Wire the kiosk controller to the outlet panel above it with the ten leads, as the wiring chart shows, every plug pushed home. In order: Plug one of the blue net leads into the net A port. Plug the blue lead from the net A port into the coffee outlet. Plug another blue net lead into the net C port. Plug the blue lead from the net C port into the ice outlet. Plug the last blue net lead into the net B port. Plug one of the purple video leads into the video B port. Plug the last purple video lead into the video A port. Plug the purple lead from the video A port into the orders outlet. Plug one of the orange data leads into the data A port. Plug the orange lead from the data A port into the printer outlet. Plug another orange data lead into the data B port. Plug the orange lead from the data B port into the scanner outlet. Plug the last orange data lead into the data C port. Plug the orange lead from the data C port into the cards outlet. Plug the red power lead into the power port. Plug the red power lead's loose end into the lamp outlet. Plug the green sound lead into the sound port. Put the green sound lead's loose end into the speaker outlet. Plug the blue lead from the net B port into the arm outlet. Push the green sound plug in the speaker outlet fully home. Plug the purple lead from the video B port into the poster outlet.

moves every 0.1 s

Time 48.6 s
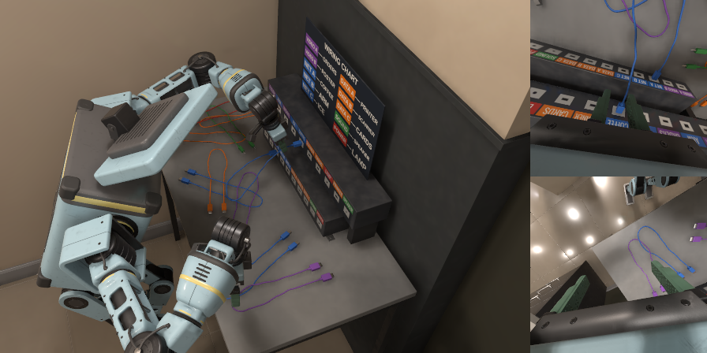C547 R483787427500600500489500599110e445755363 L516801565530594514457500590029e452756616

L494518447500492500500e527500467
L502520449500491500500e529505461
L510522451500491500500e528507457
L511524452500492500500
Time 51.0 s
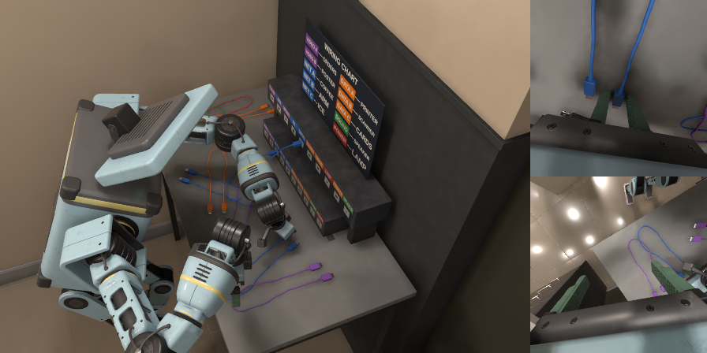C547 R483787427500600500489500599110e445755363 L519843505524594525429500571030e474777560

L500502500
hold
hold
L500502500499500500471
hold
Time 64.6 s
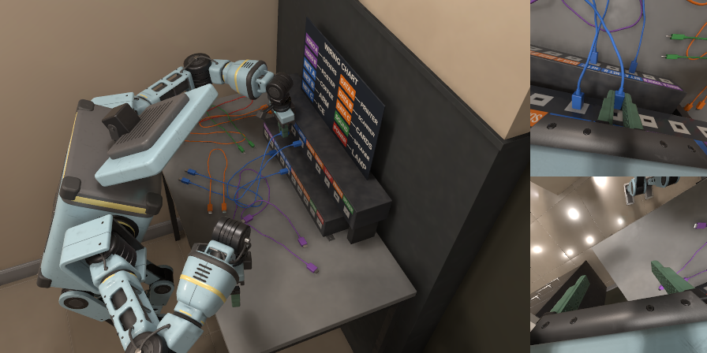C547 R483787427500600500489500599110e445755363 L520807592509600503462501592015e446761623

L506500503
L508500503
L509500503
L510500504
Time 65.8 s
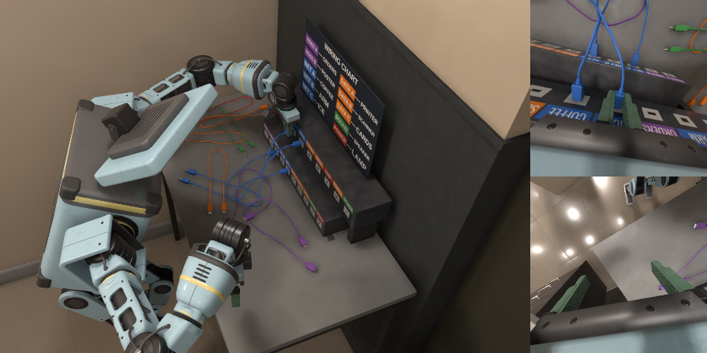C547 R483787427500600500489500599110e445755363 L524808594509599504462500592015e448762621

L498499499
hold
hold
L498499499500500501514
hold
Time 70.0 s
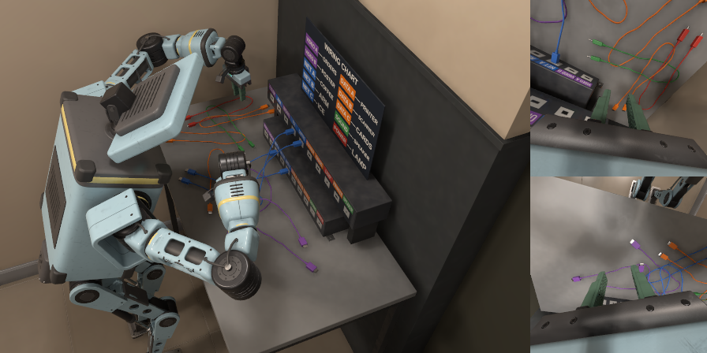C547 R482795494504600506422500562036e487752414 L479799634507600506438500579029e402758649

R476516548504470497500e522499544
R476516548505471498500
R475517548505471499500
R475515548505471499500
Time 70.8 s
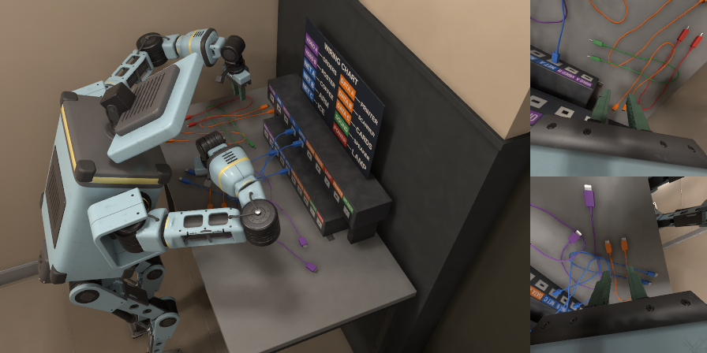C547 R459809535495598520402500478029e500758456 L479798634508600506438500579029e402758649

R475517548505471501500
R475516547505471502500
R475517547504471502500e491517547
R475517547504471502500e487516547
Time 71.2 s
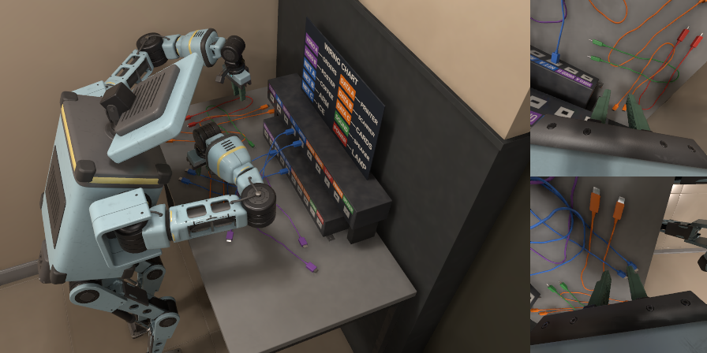C547 R448817556483596521422499438029e498766478 L479799634507600506438500579029e402758649

R475516546504471503500e484518545
R476518544503472503500e481519544
R480521538502476503500e480519538
R488522525502484502500
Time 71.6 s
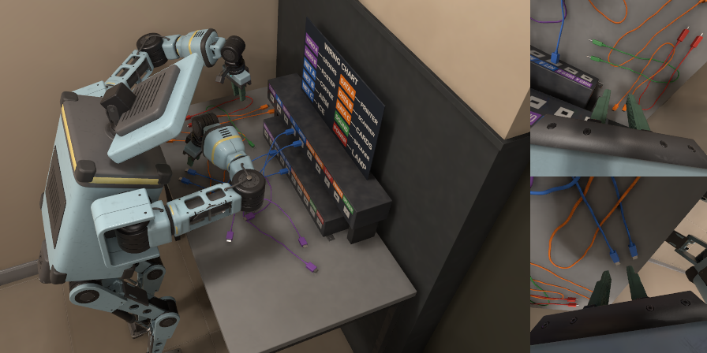C547 R437825574470594515453499412029e489774497 L479799634507600506438500579029e402758649

R496521511501493501500
R500514503
R501505500
hold
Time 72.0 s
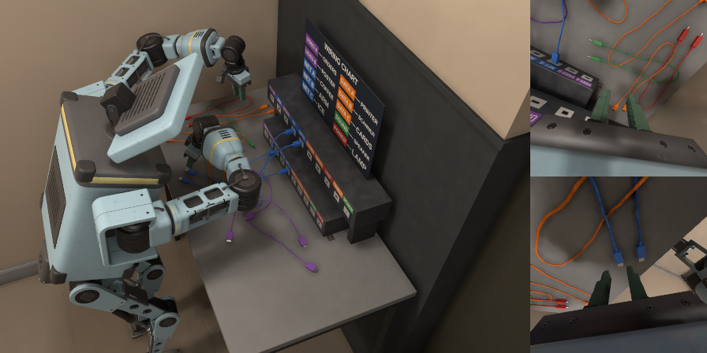C547 R436830577468594514459500409029e487778500 L479799633507600506438500579029e402758649

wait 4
R501500500
hold
hold
hold
R499509500500499500500
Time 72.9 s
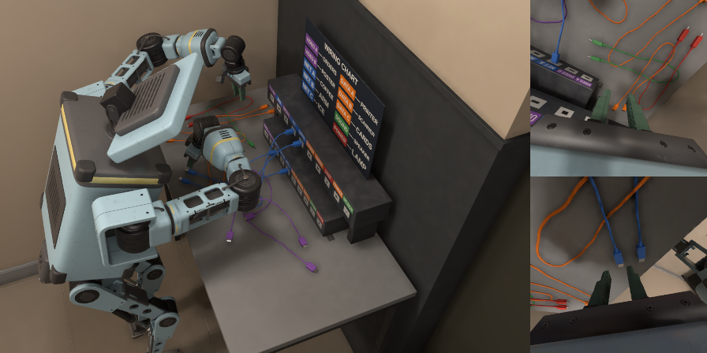C547 R436830577469594514459500409029e487778500 L479799634507600506438500579029e402758649

R498518499500498499500
R497523499500498499500
R498524499501498500500
R499521500
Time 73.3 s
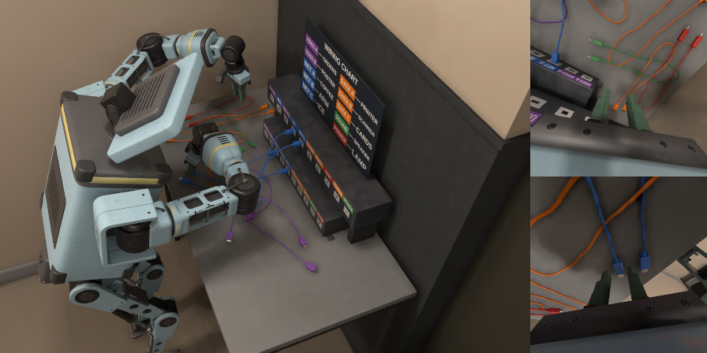C547 R435839577469594513462500408029e486783500 L479799634507600506438500579029e402758649

R500516500500500500500
R500510500
hold
hold
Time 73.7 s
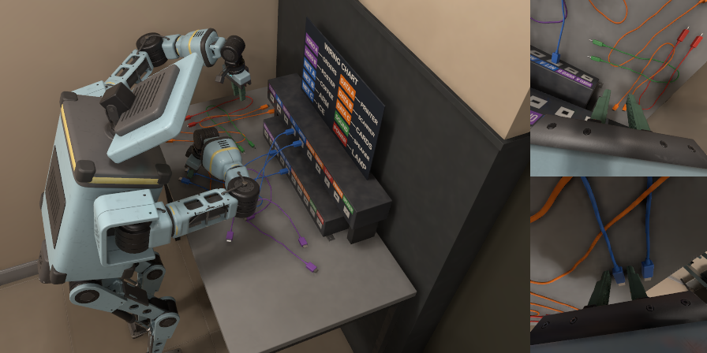C547 R435843577469594513462500408029e486785500 L479799633508600506438500579029e402758649

hold
R500502500500500500471
R500501500
hold
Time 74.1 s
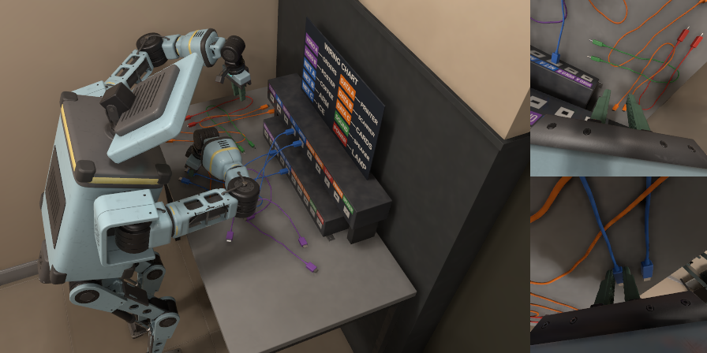C547 R435843577468594513462500408016e486785500 L479799633507600506438500579029e402758649

hold
hold
hold
R500489501e502491500
R502477501500502500500e504484500
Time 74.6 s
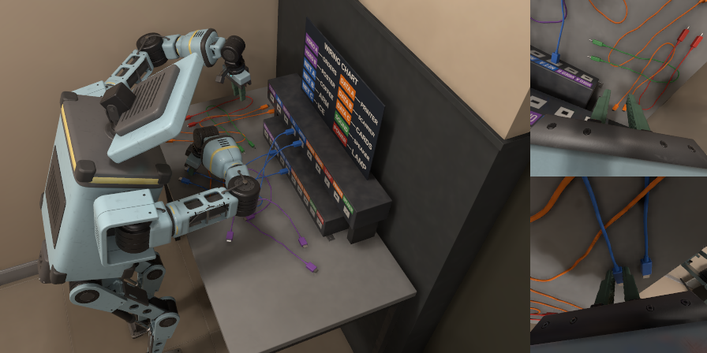C547 R435840577469594514462500408015e486784500 L479799634507600506438500579029e402758649

R508465501500509500500e507479495
R516460500500516500500e510477490
R526467500500525500500e511479485
R532479501500532500500e511485482
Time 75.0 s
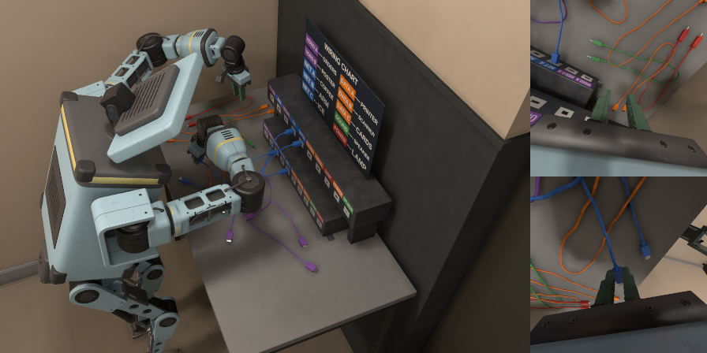C547 R444826577474594522436500423015e490775496 L479799634508600506438500579029e402758649

R535486502500534500500e510488482
R535489501500535501500e508489485
R536488500500536500500e507488485
R536488499500535500500e505487488
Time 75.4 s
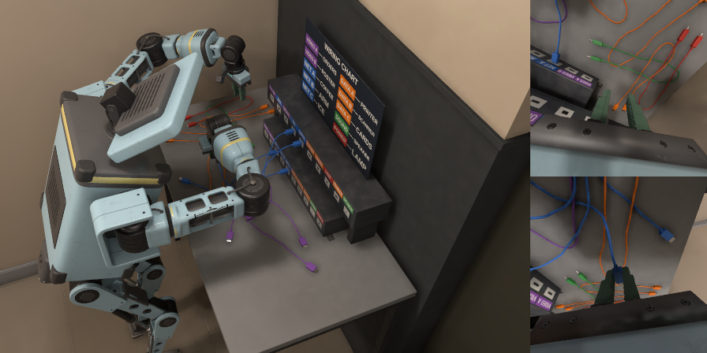C547 R459820577489594532406501467015e494770488 L479799634508600506438500579029e402758649

R536489499500535500500e504487491
R537489500500535500500e503488493
R536488499499535501500e501488496
R536487498499535501500
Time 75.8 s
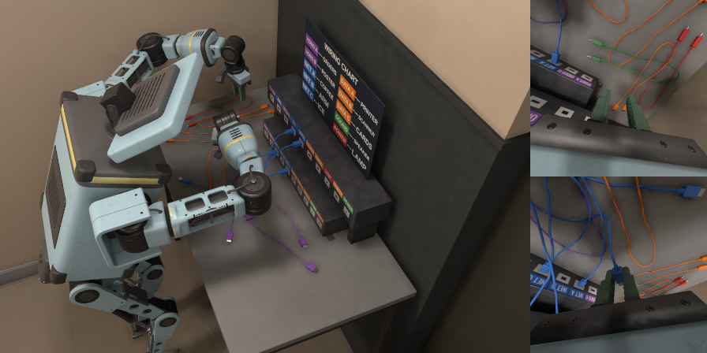C547 R475815577506594533402500519015e495764485 L479799634508600506438500579029e402758649

R536487498500535500500
R536488498500535500500
R535488498500535500500
R535489497500535500500e496487508
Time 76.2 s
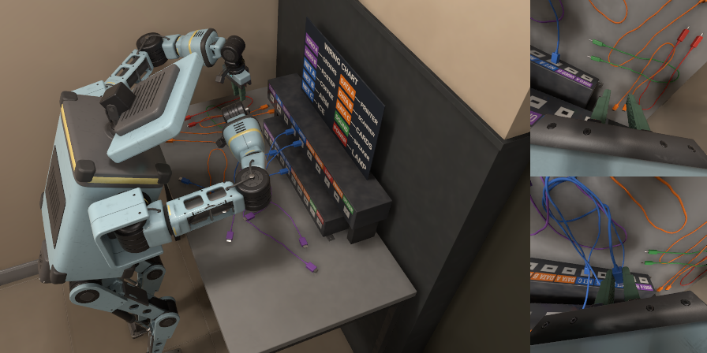C547 R491810576522594525425500566015e495760486 L479799634507600506438500579029e402758649

R535492497500535500500
R534496497500534500500
R527513499500524500500
R521530501500514500500
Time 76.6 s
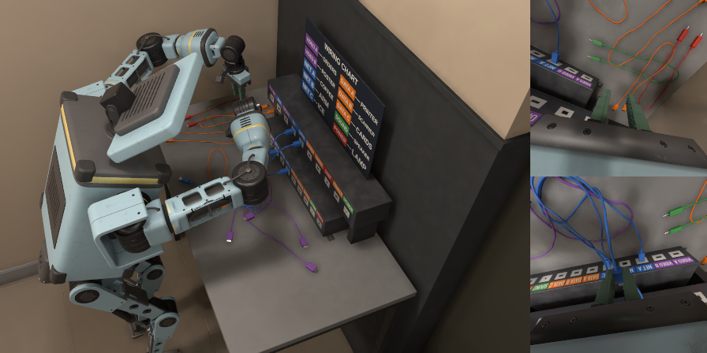C547 R504813575530594514459500591015e493759490 L479799634508600506438500579029e402758649

R514539502500506500500
R510539503e499519505
R507538505500500500500e497518507
R506536508e495519509
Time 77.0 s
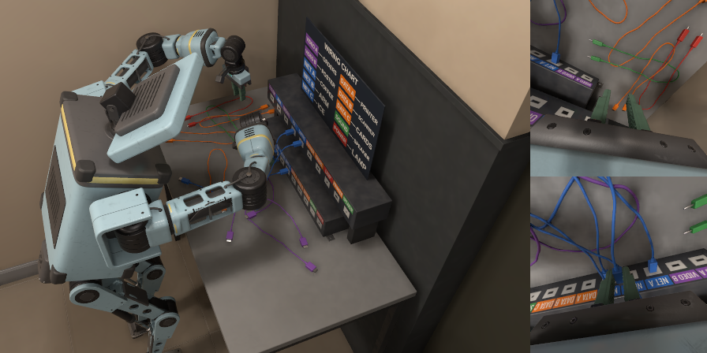C547 R508829577530594512463500593015e492768493 L479799633508600506438500579029e402758649

R504528512e493516513
R502518514
R500507510
hold
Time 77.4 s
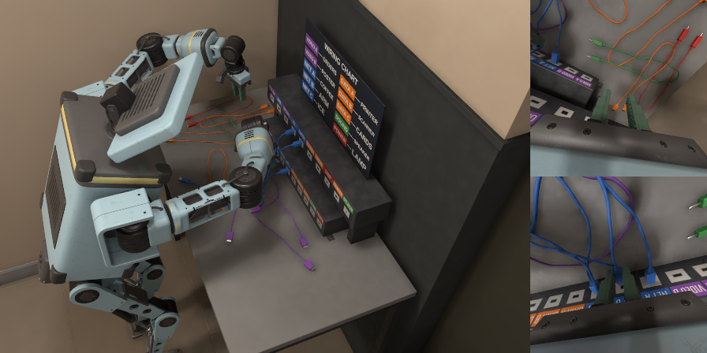C547 R509835582531594513462500593015e489773498 L479799634507600506438500579029e402758649

R501501500
hold
hold
R501501501499500500500
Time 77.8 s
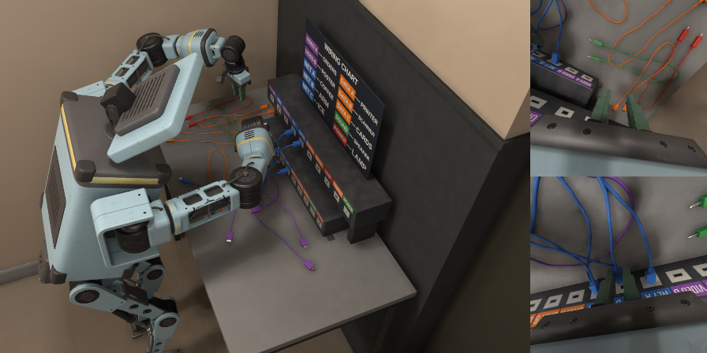C547 R509836582531594513462500593015e489773498 L479799634507600506438500579029e402758649

R502501502
R503501503499500501500
R505501503
R507500503
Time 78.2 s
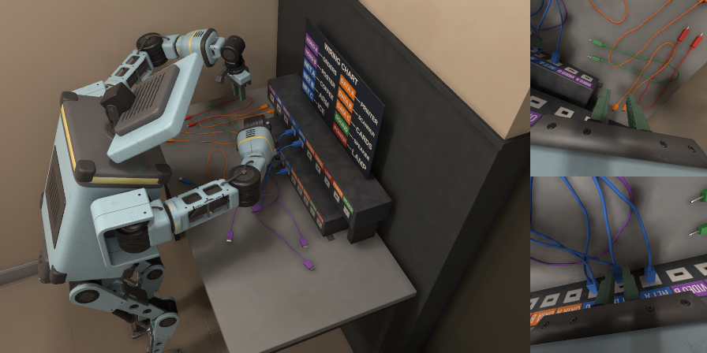C547 R511836583530595511462501593015e488773500 L479799634507600506438500579029e402758649

R508500503
R509500504
R511501504
R510501504
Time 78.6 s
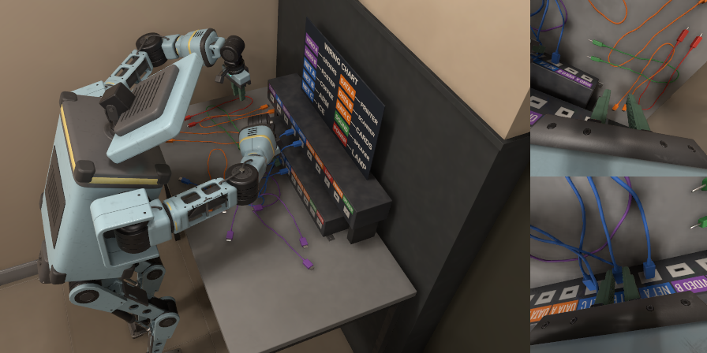C547 R514836584529595511462501593015e486774502 L479799633508600506438500579029e402758649

R510501503
hold
hold
R503501500
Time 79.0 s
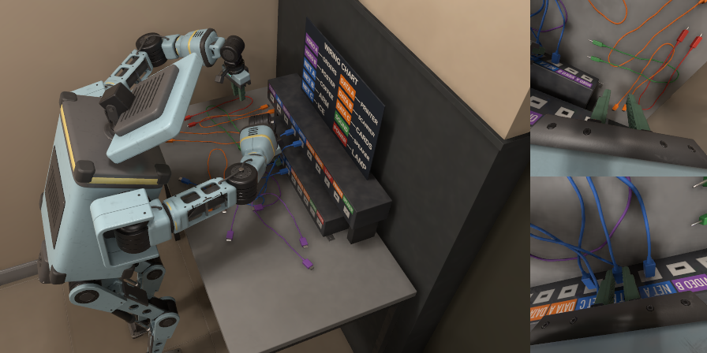C547 R514836584529595511462501593015e486774503 L479799633508600506438500579029e402758649

R499501499
R499501498
hold
hold
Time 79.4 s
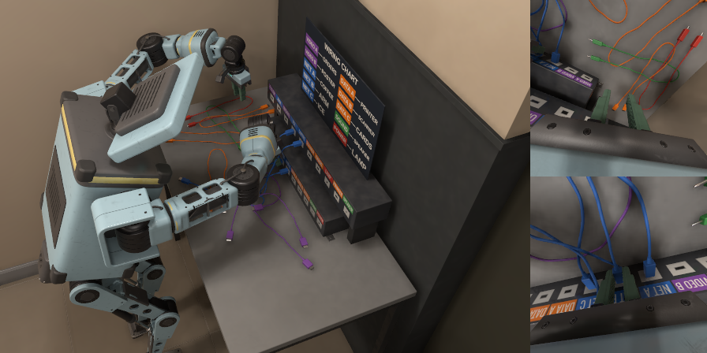C547 R514836584530595512462500593015e487774502 L479799634507600506438500579029e402758649

R499501499499500500519
hold
hold
hold
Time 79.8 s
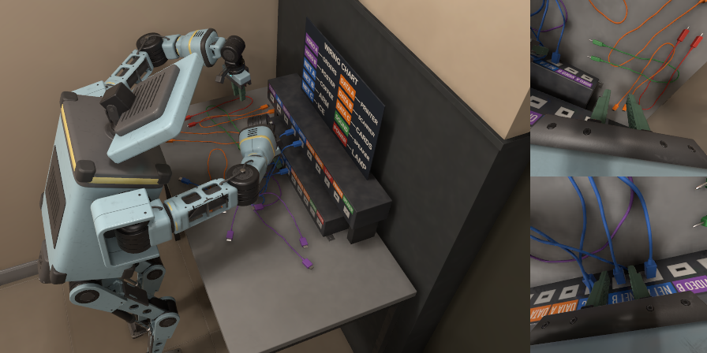C547 R514836584530595511462501592034e487774502 L479799633507600506438500579029e402758649

R500498500
R499491500
R498481500
R495470498e504481495
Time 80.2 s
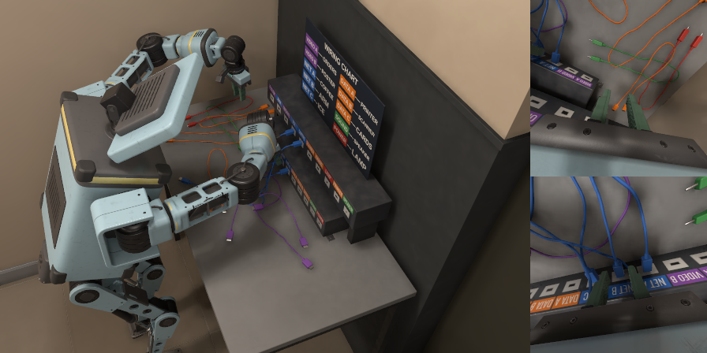C547 R513830584530595511462501593034e487772501 L479799634507600506438500579029e402758649

R491464496e504476493
R487460495
R485458494
R485462494
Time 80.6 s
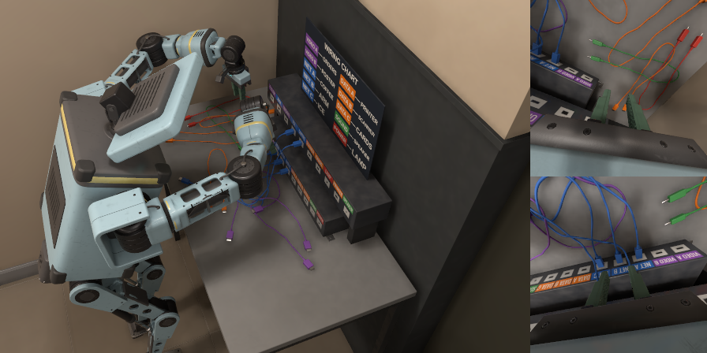C547 R508813581530595511462501593034e489762498 L479799634507600506438500579029e402758649

R487464495
R489473496
R493481497
R496490499e499491499
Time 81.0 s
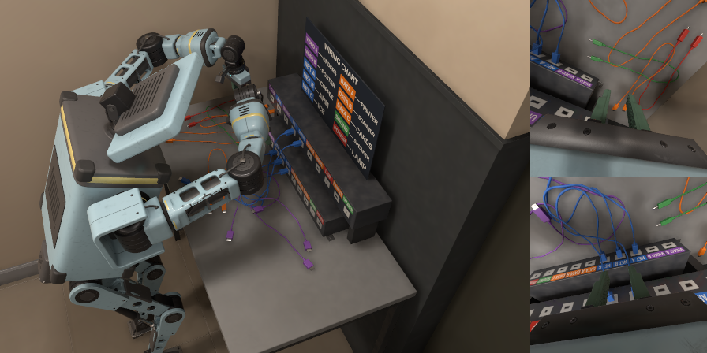C547 R504802580530595511462501593034e489756496 L479799634507600506438500579029e402758649

R499497500
hold
hold
B500499501
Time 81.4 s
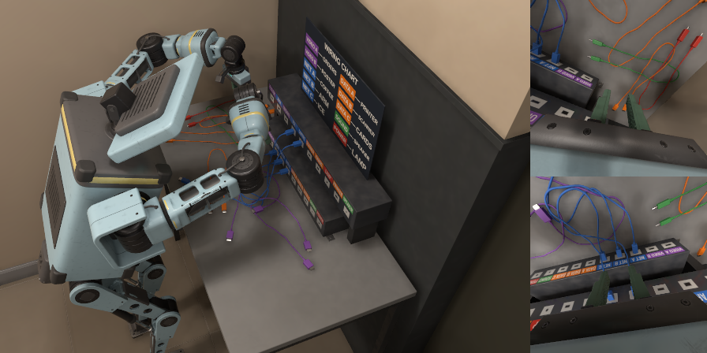C547 R504802580530595511462501593034e489754496 L479799634507600506438500579029e402758649

B503495510
B509488527
B516480544
B520475556
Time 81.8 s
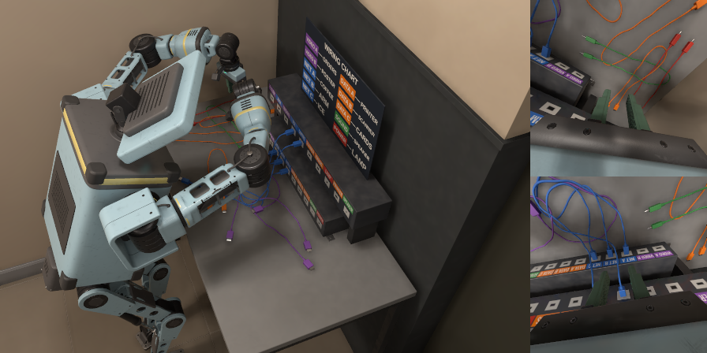C547 R503802588529595514454501589034e495754501 L473799639507600507431500573029e396758647

B522473560
B521475558
B516479547
B511486532
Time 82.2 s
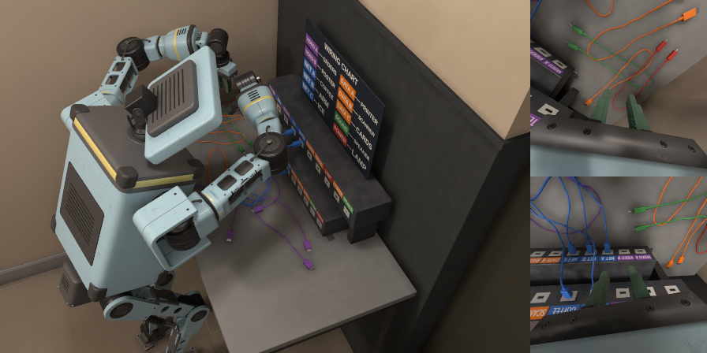C547 R501802600526595518440501580034e507754515 L464799646506600508421500561029e385758642

B505494514
hold
hold
hold
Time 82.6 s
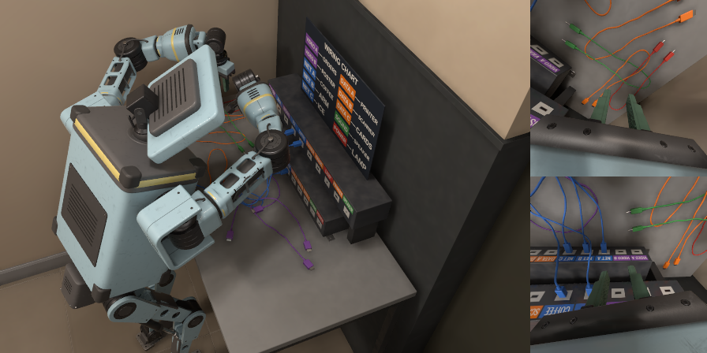C547 R500802601526595519439501579034e508754517 L462799647506600508420500560029e384758641

hold
hold
R501500493500492500500
R501500485500483499500
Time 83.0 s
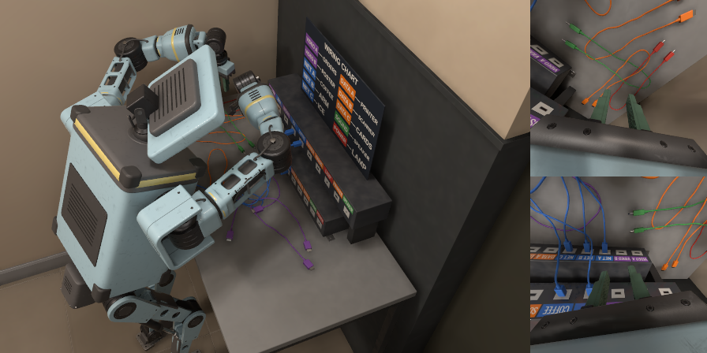C547 R500802599525595521433501574034e510754515 L462799647506600508420500560029e384758641

R502501479499476498500
R501502476499471498500
R500503475499468498500e523504468
R499503474499467498500e521503467
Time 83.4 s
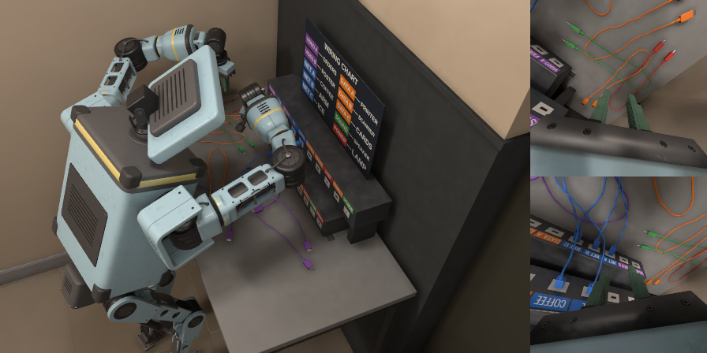C547 R501803589517594529407505538034e519756503 L463799646506600508420500560029e384758641

R499504474499466497500e518504469
R500504474499466497500
R500505473500467497500
R499505473500466497500
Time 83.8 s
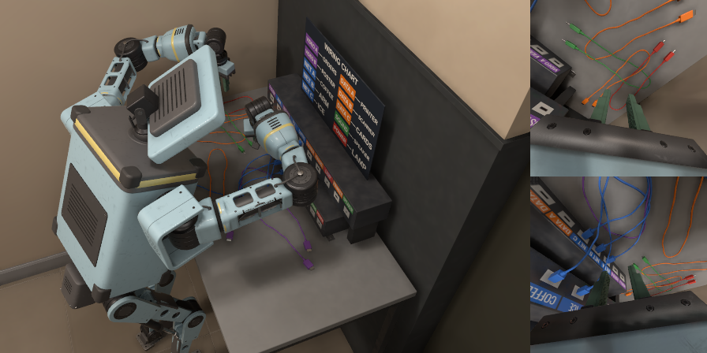C547 R500805577505594534401509487034e527759488 L462799646506600508420500560029e384758641

R499506473500466497500
R499505474501467498500e509508470
R499506473501467498500e508508470
R499506473502466497500e506509472
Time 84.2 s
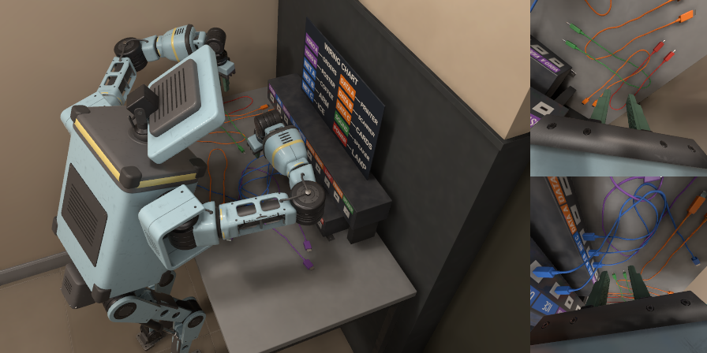C547 R500807565490593534420513441034e531763475 L462799646506600508420500560029e384758641

R499507472502466498500e505511473
R499506472502466498500e504510473
R499509472502466498500e502511477
R499509471502466499500
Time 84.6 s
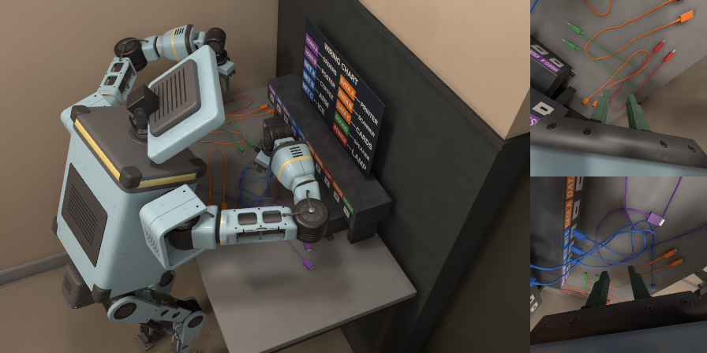C547 R499810553476593529460518410034e533767464 L462799646506600508420500560029e384758641

R499511471502466499500
R499513471503466499500
R500513472503467500500
R500512474502470500500
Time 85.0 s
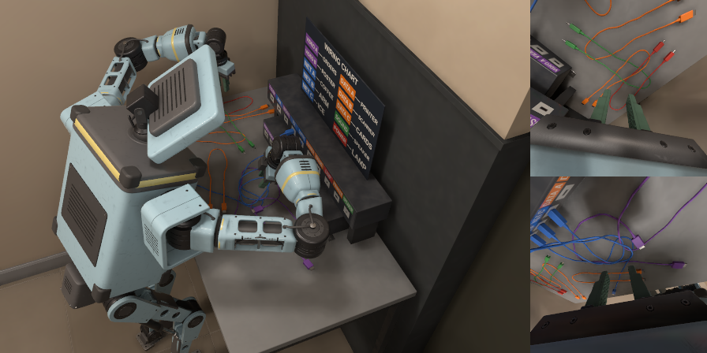C547 R499816540464592518508522403034e533773455 L462799646506600508420500560029e384758641

R500513481501478500500e500505490
R499514489501487500500
R500509495500494500500
hold
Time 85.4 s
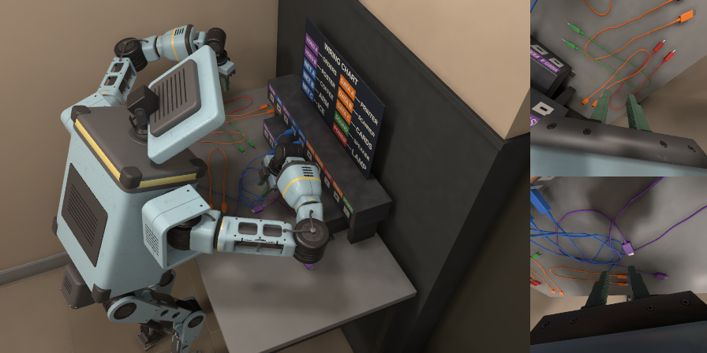C547 R499820536462592512525523406034e532775453 L462799646506600508420500560029e384758641

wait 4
R499500500
hold
hold
hold
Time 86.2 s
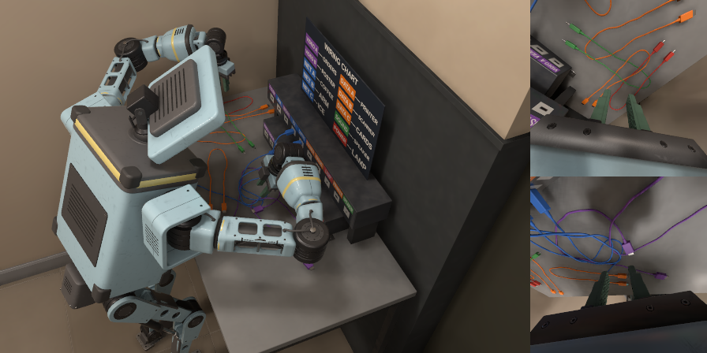C547 R499820536462592512525522406034e532775453 L462799646506600508420500560029e384758641

R498510499497496499500
R497521497493491498500
R497529496489487496500
R498531496488485495500
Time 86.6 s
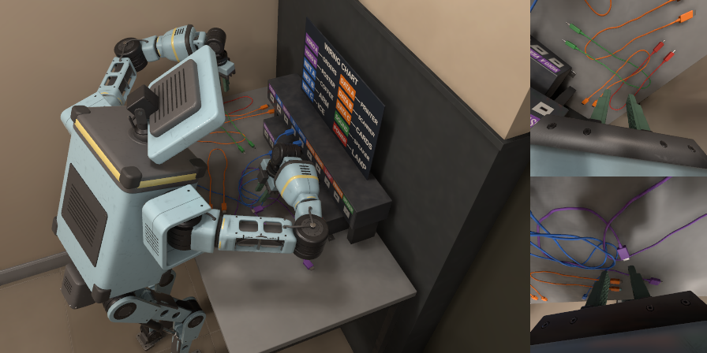C547 R498828535464593499536513408034e532778459 L462799646506600508420500560029e384758641

R498532496490487496500
R498530497493491497500e497508518
R499525498497495498500e498506510
R500519499
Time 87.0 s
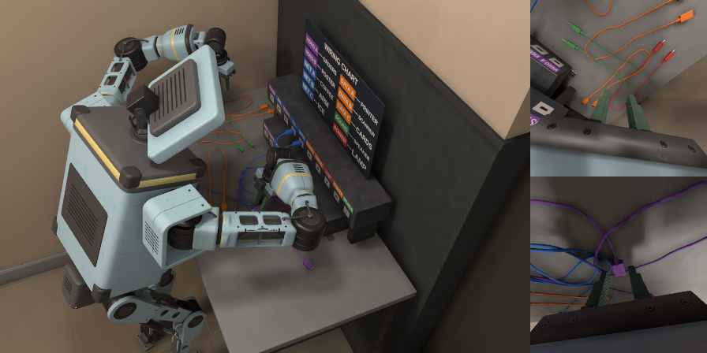C547 R497840534470594483550501413034e531781467 L462799646506600508420500560029e384758641

R500511499500500499500
R500504500
hold
hold
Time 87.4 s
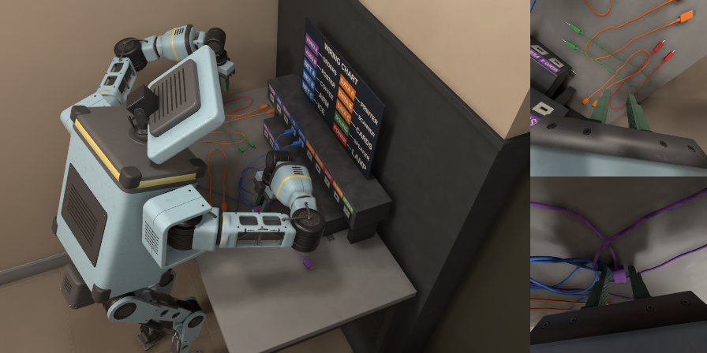C547 R497842533470594484550501413034e531782467 L462799646506600508420500560029e384758641

hold
hold
hold
hold
R500502500499500500466
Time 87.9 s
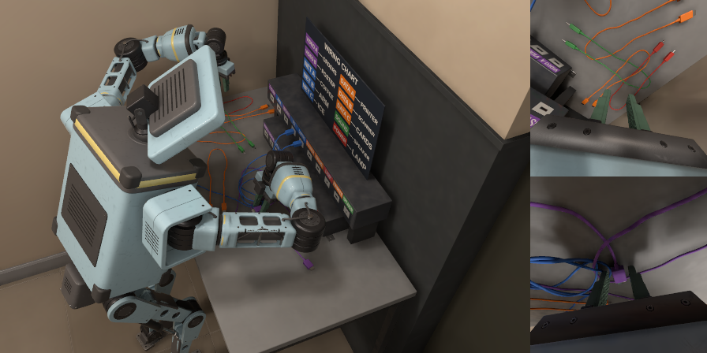C547 R497842533470594484550501413034e531782467 L462799646506600508420500560029e384758641

hold
hold
hold
hold
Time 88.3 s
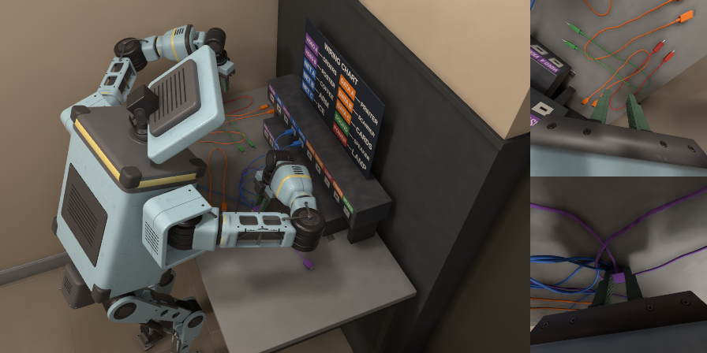C547 R497842534470594483550501414021e531783468 L462799646506600508420500560029e384758641

hold
hold
hold
R501490498
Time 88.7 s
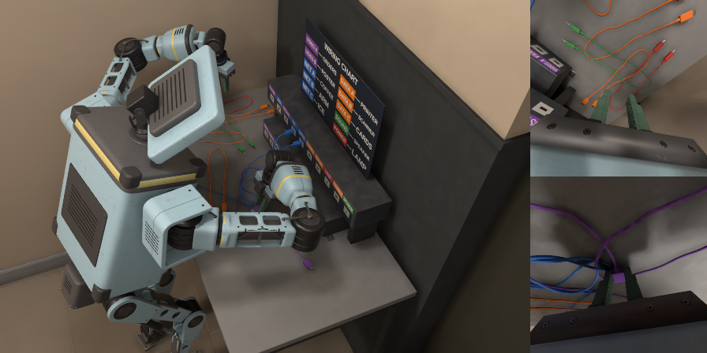C547 R497842534470594483550501414021e531783468 L462799646506600508420500560029e384758641

R501475499
R500459501500501500500
R499451503500504500500e503475499
R497453511500515501500
